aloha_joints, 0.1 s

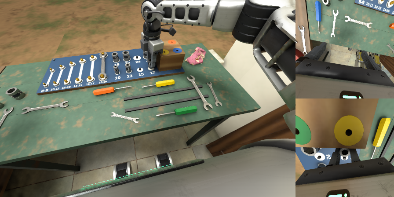R joints 93 22 -101 68 -84 83 -59, 548 -126 50, 0 0 -100, -97 -25 0, 28. L joints 112 85 -84 111 103 -115 29, 328 406 216, 0 0 -100, 0 -100 0, 110. Torso joints 327. Base. Head -12 55. Camera 110 -15 389, 56 -12 -82, -21 -98 0
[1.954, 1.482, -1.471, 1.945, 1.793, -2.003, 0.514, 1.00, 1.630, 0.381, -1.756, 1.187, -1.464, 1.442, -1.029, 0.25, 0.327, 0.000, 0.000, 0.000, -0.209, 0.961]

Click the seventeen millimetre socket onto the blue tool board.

[1.952, 1.478, -1.472, 1.940, 1.792, -2.001, 0.513, 1.00, 1.604, 0.375, -1.763, 1.178, -1.475, 1.418, -1.032, 0.00, 0.327, 0.000, 0.000, 0.000, -0.209, 0.961]
